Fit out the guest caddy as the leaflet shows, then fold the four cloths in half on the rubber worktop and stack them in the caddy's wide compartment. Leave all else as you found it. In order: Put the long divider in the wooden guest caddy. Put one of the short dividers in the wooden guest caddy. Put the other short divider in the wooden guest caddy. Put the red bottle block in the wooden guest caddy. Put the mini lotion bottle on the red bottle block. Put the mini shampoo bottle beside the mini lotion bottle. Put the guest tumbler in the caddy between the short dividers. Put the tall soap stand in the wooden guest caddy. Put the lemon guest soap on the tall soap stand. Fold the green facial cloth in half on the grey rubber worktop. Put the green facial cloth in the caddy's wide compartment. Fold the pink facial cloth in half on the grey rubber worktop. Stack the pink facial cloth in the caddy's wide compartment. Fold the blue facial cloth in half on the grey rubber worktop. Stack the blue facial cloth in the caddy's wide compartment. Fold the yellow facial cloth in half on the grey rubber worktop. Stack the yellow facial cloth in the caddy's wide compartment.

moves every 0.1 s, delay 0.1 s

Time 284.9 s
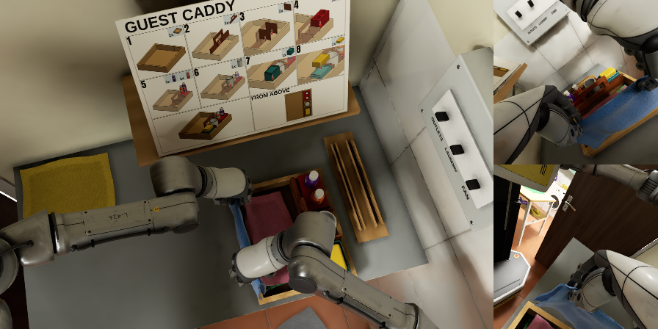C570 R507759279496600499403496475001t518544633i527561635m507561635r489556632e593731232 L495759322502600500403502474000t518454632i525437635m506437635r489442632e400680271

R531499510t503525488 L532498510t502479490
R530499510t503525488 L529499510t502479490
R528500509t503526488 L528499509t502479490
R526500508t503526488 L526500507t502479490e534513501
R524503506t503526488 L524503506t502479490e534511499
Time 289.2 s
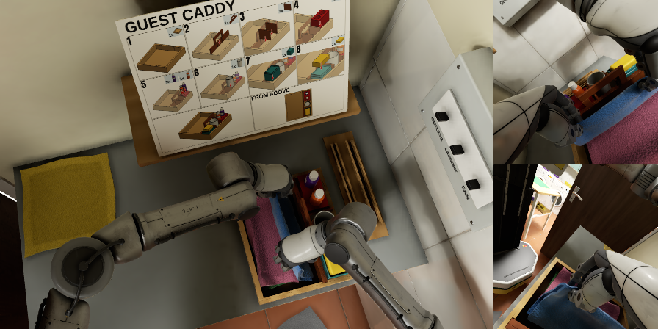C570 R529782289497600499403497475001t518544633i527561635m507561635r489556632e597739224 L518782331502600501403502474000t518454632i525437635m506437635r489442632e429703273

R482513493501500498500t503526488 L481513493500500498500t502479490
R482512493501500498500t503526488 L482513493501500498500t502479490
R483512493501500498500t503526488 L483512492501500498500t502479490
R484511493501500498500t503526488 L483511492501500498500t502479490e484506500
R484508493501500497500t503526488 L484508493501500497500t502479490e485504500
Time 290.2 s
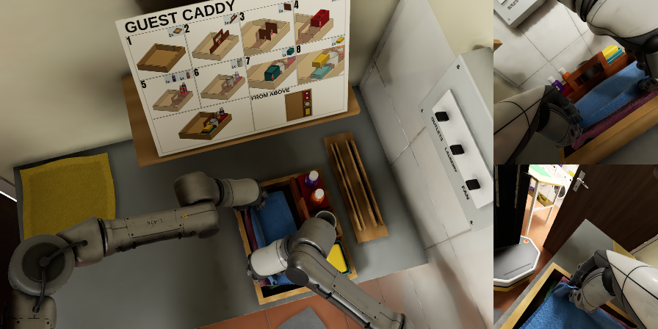C570 R514792284505600501403505475001t518544633i527561635m507561635r489556632e591746227 L504792326510599503404511474000t518453632i525437635m506437635r489442632e410705274

Rt503526488 Lt502479490
Rt503526488 Lt502479490
Rt503526488 Lt502479490
Rt503526488 Lt502479490
Rt503526488 Lt502479490
Rt503526488 L498499498t502479490
Rt503526488 Lt502479490
Rt503526488 Lt502479490
Rt503526488 Lt502479490
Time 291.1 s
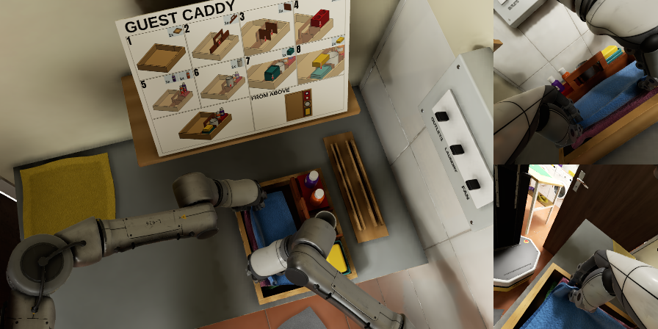C570 R515792284505600501403505475001t518544633i527561635m507561635r489556632e591746227 L503792326510599503404511474000t518453632i525437635m506437635r489442632e409704274

Rt503526488 Lt502479490
Rt503525489i495484494 Lt502480491
R499498499t501517493i496489496m499495497r500502500 L499497498t501488495i498511496m500506497r500498500
Rt500504499i497496499m499499499r500505500 L498496498t499501500i499503499m500501499r500495500
R498497499t499492501i499504500m499506500r500507499 Lt498512503i500497501m500496500r500492499
R497496498t499495501i499501500m500502500 L497497498t498511503i500498501m500498500r500494500
R496496498500500501500t499491501i500505500m500505501r500506500 L496496498499500501500t497514503i500494501m500494501r500494500
R495497498500500502500t499496500i500502500m500501500r500503500 L495497497499500502500t499504501i500498500m500499500r500498500
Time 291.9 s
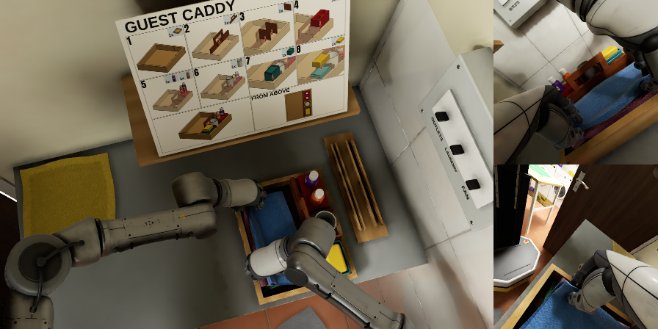C570 R514791284505600501403505475009t517539634i525563635m506564635r489563631e591746227 L503791326510599503404511474010t517462634i525435635m507435635r489435631e409704274

R493498497500500502500t499495500i500505500m500505500r500505500 L494498496499500502500t499504500i500496500m500496500r500496500
R492498497500500502500t500499500i500501500m500501500r500502500 L492497496500500502500t500499499i500501500m500500499r500499500
R490498497499500502500t499497500i500504500m500504500r500505500 L490497496500500502500t500502499i500497500m500496500r500496500
R489497496499500502500t499495500i500505500m500505500r500506500 L490497495499500502500t499504500i500496500m500496500r500496500
R489496496499500502500r500505500 L489495495499500502500
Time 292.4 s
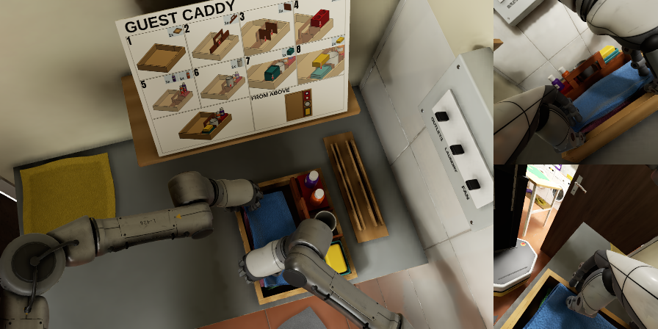C570 R510790283501600500403501474019t516533634i525568635m506568635r489569631e590747227 L498790325506600502404506474021t516468634i525431636m507431635r489430631e406701274

R489494496500500502500t500499500i500501500m500501500r500501500 L489492495500500502500t500501500i500499500m500499500r500499500
R488490495500500503500t500498500i500502500m500502500r500501500 L488490495500500503500t500501500i500499500m500499500r500499500
R487487495r500501500 L487487495m500499500
R487486496r500502500 L487486495499500501500t500502500i500498500m500498500r500498500
R487487496 L487488495r500499500e491492498
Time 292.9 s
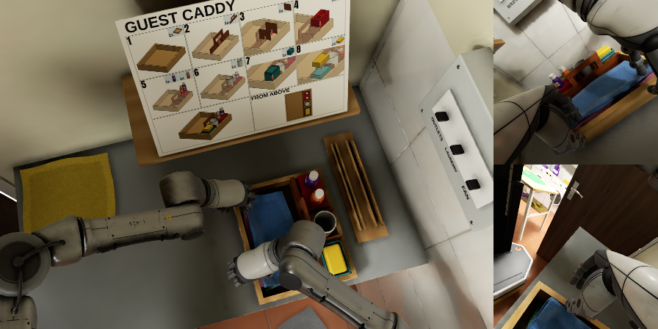C570 R503786281497600500403497475028t515528634i525573635m506573635r489573631e588747229 L492785323502600501403502474027t515471634i525428636m507427635r489427631e401695273

R492492497 L492492496e496495499
Le499502500
hold
hold
hold
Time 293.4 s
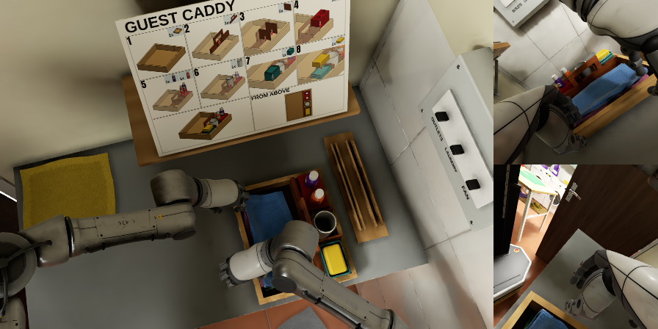C570 R501783280497600500403497475029t515528634i525573635m506574635r489574631e587746230 L490783322502600500403502474030t515472634i525426636m507426635r489426631e399693273

R498499498 L498499498
R490500496 L490500495
R480501493500501500500t500499500i500501500m500501500r500501500 L481501492500501500500t500501500i500499500m500499500r500499500
R468501489500502500500 L471502489500502500500
R460502487500502500500r500501500 L463502487500502500500e469501492
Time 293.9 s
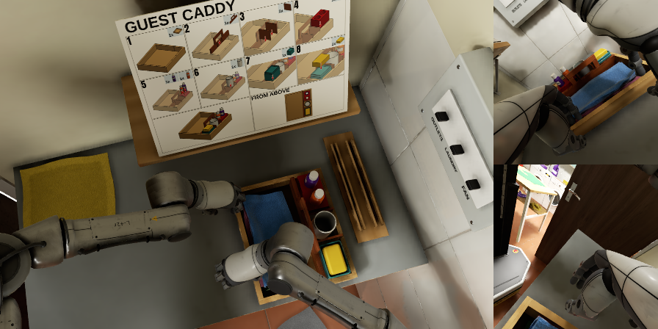C570 R497784279497600499403497475029t515528634i525574635m506574635r489574631e585747231 L486784321502600500403502475030t515473634i525426636m507426635r489426631e395692272

R458503488500502500500t500499500i500501500m500501500r500501500 L461503486500503500500t500501500i500499500m500499500r500499500e469501491
R460503489500503501500t500498500i500501500m500501500r500501500 L464503487500503500500t500501500r500499500
R463503490501503501500i500502500m500502500r500501500 L467503489500503500500t500501500i500499500m500499500
R465503492501503500500r500501500 L470503491t500501500i500499500r500499500
R467503493500503500500t500499500r500501500 L473504492499502501500t500502500i500499500m500499500r500499500
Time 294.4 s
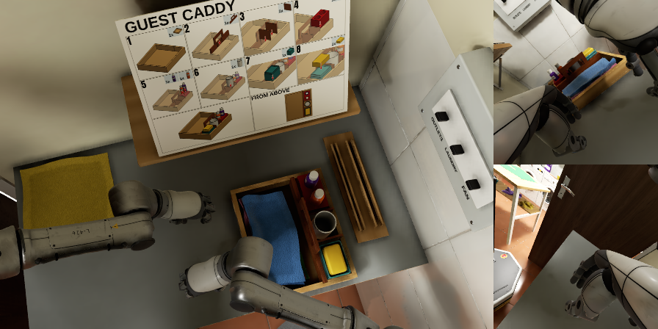C570 R475786273497600499402497480033t515526634i525575635m506575635r489576631e573753236 L466785315502600501402502480033t515474634i525425636m507424635r489424631e378692267

R470503495500503501500r500501500 L476504493500503501500i500499500r500499500
R472503499501503501500 L478503497500504500500t500501500
R472503503501504500500t500499500 L479503502501505500500i500499500m500499500r500499500e489512495
R471503509500505500500 L478503508501505500500
R470503513500505501500 L477503512501505501500
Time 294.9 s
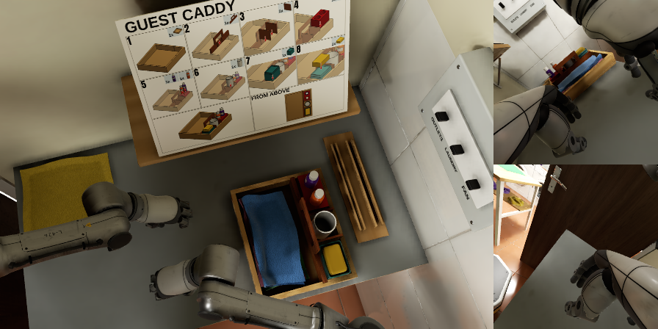C570 R458788273497600500401497486035t514525634i525576635m506577635r489577631e560756240 L452788314502600502401502486035t514475634i525423636m507423635r489423631e367696262

R470504518501505501500 L476503518501504501500
R470503523501505500500i500501500m500501500r500501500 L476503522501504500500t500501500
R471502527501505500500 L477503526501505500500
R471503531501504501500 L477504530501505501500
R472503535501504501500 L479504534502504501500e522519512
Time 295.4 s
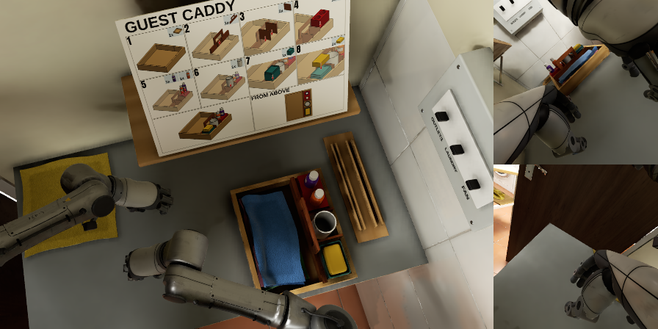C570 R439790286497600499400497496036t514525634i525577635m506577635r489578631e538753247 L437790327502600503400502497037t514476634i525423636m507423635r489422631e366708261

R474503536501505501500t500499500 L481503535502504501500e527516512
R480502530501504501500 L485501529502504501500e529515513
R487500522501503500500 L490501521e527512511
R494499512 L496499510501501501500
L500498501
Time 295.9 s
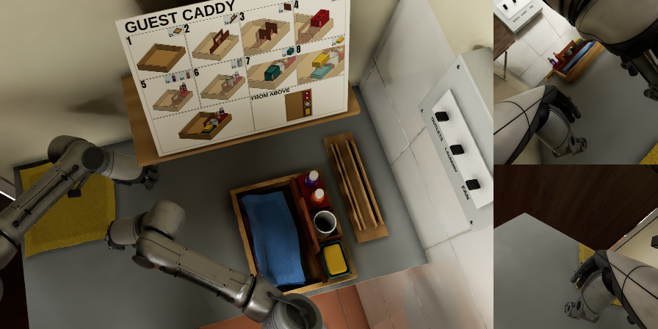C570 R427792302497600499400497503037t514524634i525577635m506577635r489578631e523747251 L429792343503600505400502503037t514476634i525423636m507423635r489422631e377714266

hold
hold
hold
hold
R502499499 L502499499
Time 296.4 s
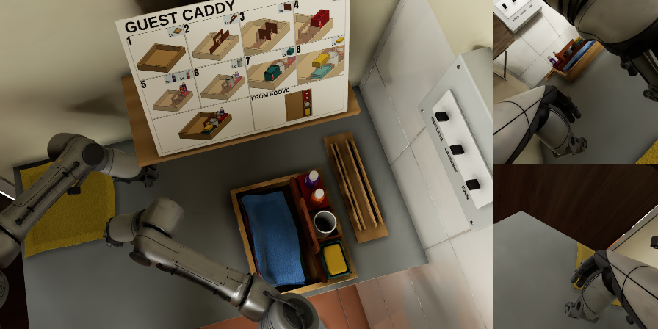C570 R427792303497600500400497503037t514524634i525577635m506577635r489578631e523747250 L429792343502600505400502503037t514476634i525423636m507423635r489422631e377714266

R503499499 L503499499
hold
hold
hold
B501500501
L501498498 B506501510
